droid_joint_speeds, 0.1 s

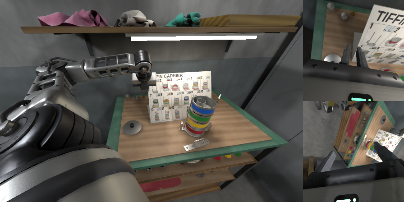R joints 145 89 -89 124 -35 103 -127, 222 -260 1267, 11 52 -85, -13 85 50, 110. L joints 113 88 -106 121 -117 92 83, 399 462 1078, 34 41 -85, 78 -62 1, 18. Torso joints 463. Base. Head 49 35. Camera 98 66 1353, 54 61 -58, 75 -66 0

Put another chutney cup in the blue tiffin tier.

[0.00, 0.00, 0.00, 0.00, 0.00, 0.00, 0.00, 0.00, -0.22, 0.27, 0.00, -0.59, -0.09, -0.48, -0.63, 0.84, 0.000, 0.000, 0.000, 0.00, 0.00, 0.00]
